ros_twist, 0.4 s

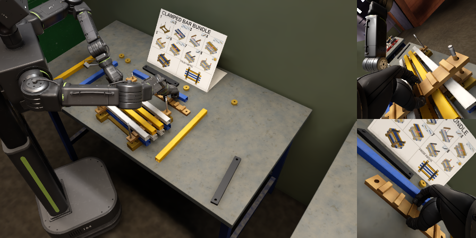R 613 -91 28, 0 0 -100, 93 37 -1, 33, tips 13 17 104, 20 63 105, 5 63 105, -8 34 55, -18 33 50. L 373 -1 129, 0 -2 -100, -31 95 -2, 25, tips 13 -20 105, 21 -57 105, 6 -58 106, -9 -36 47, -18 -35 43. Base. Camera 164 -1156 1190, 28 60 -75, 90 -44 -2

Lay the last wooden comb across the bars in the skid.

right_twist: {linear: {x: 0.000, y: 0.001, z: -0.016}, angular: {x: 0.00, y: 0.00, z: 0.00}}
right_gripper: {position: 0.013}
right_thumb: {thumb_x: 0.000, thumb_y: 0.017, thumb_z: 0.000}
right_index: {index_x: 0.000, index_y: -0.016, index_z: 0.000}
right_middle: {middle_x: 0.000, middle_y: -0.017, middle_z: 0.000}
right_ring: {ring_x: 0.000, ring_y: 0.000, ring_z: 0.000}
right_little: {little_x: 0.000, little_y: 0.000, little_z: 0.000}
left_twist: {linear: {x: 0.000, y: -0.001, z: -0.031}, angular: {x: 0.00, y: -0.02, z: 0.01}}
left_gripper: {position: 0.027}
left_thumb: {thumb_x: -0.005, thumb_y: 0.055, thumb_z: 0.015}
left_index: {index_x: 0.006, index_y: -0.027, index_z: 0.005}
left_middle: {middle_x: 0.001, middle_y: -0.023, middle_z: 0.007}
left_ring: {ring_x: 0.000, ring_y: 0.000, ring_z: 0.000}
left_little: {little_x: 0.000, little_y: 0.000, little_z: 0.000}
cmd_vel: {linear: {x: 0.000, y: 0.000}, angular: {z: 0.000}}
